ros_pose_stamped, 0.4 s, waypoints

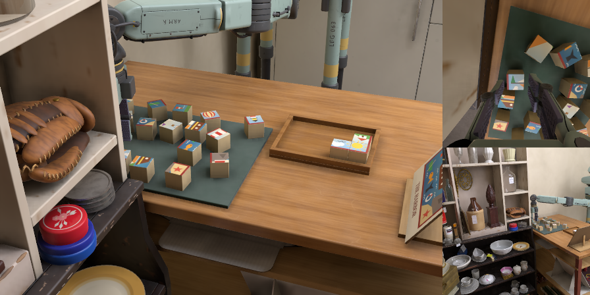R 885 -158 80, -1 0 -100, -97 -23 1, 46. Base. Camera 1742 383 657, -80 -30 -52, -34 94 -1
pose: {position: {x: 0.8849, y: -0.1582, z: 0.0800}, orientation: {x: 0.783, y: -0.622, z: -0.004, w: 0.001}}
gripper: {position: 0.0463}
base: {forward: 0.0000, left: 0.0000, turn_left: 0.000}

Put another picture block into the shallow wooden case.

pose: {position: {x: 0.8866, y: -0.1599, z: 0.0802}, orientation: {x: 0.783, y: -0.622, z: 0.000, w: 0.000}}
base: {forward: -0.0001, left: 0.0001, turn_left: 0.000}
